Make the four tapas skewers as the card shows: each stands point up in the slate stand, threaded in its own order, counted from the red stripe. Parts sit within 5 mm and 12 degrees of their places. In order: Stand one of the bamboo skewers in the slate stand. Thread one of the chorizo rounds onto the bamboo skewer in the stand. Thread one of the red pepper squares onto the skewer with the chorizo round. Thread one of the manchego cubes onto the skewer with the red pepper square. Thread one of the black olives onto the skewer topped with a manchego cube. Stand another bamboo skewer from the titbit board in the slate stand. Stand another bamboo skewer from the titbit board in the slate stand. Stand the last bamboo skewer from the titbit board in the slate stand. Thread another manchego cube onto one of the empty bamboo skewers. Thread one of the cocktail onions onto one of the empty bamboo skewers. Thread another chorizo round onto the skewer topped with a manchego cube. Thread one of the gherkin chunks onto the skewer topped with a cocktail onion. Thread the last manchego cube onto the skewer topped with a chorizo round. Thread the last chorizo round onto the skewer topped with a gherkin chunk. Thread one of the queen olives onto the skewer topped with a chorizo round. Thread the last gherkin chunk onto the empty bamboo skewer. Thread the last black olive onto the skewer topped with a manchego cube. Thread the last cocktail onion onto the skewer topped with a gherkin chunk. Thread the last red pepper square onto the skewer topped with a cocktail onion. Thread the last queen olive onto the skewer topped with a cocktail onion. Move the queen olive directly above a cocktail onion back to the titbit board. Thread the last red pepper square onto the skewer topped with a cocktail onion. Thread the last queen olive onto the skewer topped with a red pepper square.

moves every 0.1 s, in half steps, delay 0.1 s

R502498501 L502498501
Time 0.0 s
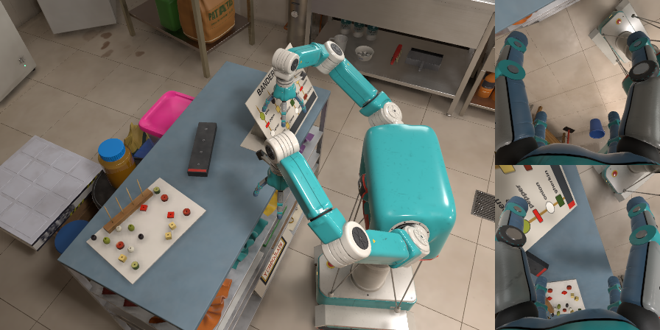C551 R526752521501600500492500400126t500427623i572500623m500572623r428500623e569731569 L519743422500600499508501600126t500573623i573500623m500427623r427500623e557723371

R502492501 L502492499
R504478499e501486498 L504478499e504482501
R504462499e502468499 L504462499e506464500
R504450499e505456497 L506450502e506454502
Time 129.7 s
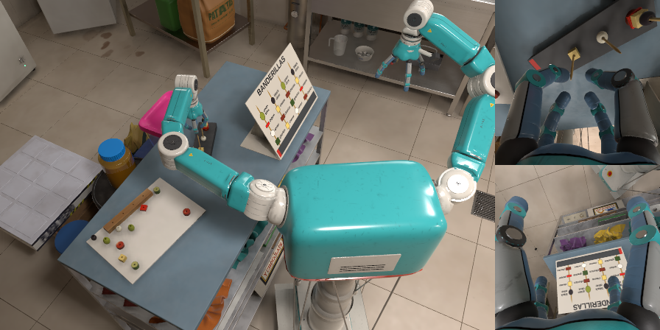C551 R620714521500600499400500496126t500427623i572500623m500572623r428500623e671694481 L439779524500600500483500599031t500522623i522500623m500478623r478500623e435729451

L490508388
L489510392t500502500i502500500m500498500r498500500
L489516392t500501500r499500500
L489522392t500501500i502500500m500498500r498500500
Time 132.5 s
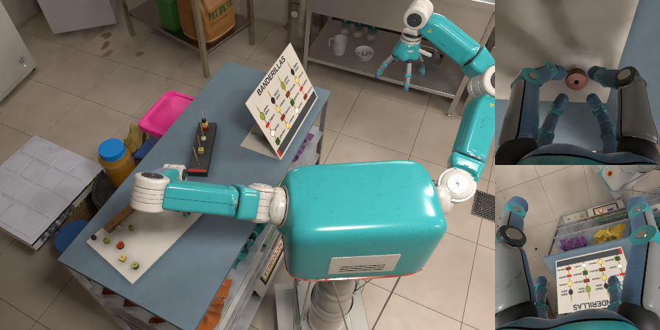C551 R620714521500600499400500496126t500427623i572500623m500572623r428500623e671694481 L432815456500600500483500598035t500524623i524500623m500476623r476500623e432710405

L501514498t500495500i495500500m500505500r505500500
L501506498t500495500i494500500m500505500r505500500
Lt500495500i495500500m500505500r505500500
Lt500495500i494500500m500505500r505500500
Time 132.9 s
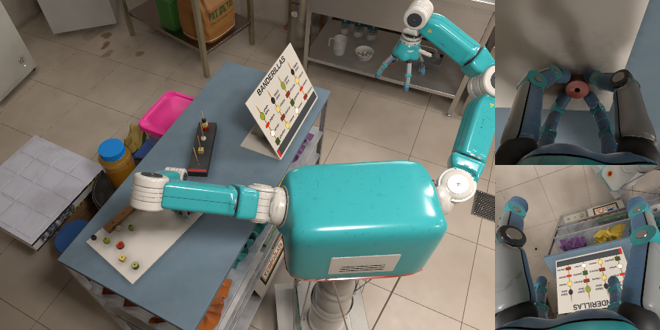C551 R621714521500600499400500496126t500427623i572500623m500572623r428500623e671694481 L432817456500600500483500599025t500518624i519500624m500480624r480500624e431711406

Lt500498498i496500498m500504498r503500498
L501494498t500494496i490500495m500510495r510500495
L501478498t500489494i484500491m500516492r515500492
L499454502t500488495i483500491m500517492r517500492
L503430513t500489495r516500492
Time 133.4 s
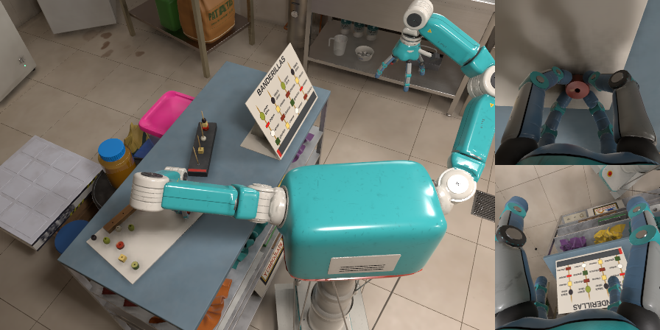C551 R620714521500600499400500496126t500427623i572500623m500572623r428500623e671694481 L432814456500600500483500598023t500517622i518500623m500481623r482500623e433709404

L505416530m500516492
L506422555
L508436579
L512446590
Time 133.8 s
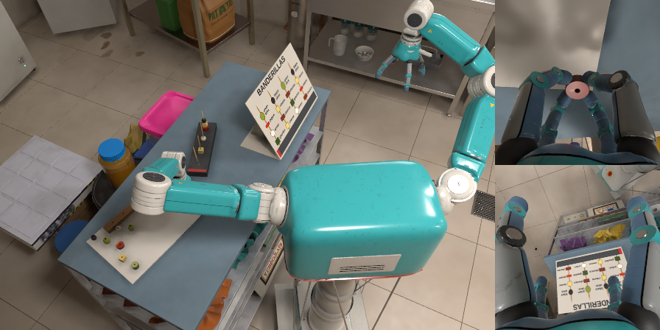C551 R621714520500600499400500496126t500427623i572500623m500572623r428500623e671694481 L434797468500600500483500598022t500517623i517500623m500482623r482500623e433709405

L513450592
L513450592
L513452592
L513454594
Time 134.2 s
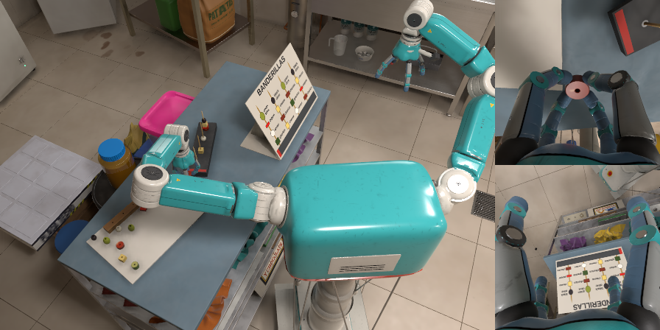C551 R621714521500600499400500496126t500427623i572500623m500572623r428500623e671694481 L436788486500600500482500598022t500517623i517500623m500482623r482500623e429717418

L512458596
L514462597e508532595
L514466597
L512470590500502500500
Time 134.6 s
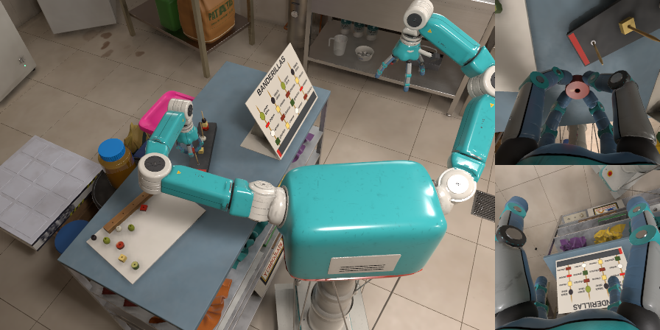C551 R621714521500600499400500496126t500427623i572500623m500572623r428500623e671694481 L439779509500600500482500598022t500517623i517500623m500482623r482500623e430725438

L510476579
L509480562
L507484545
L503490528
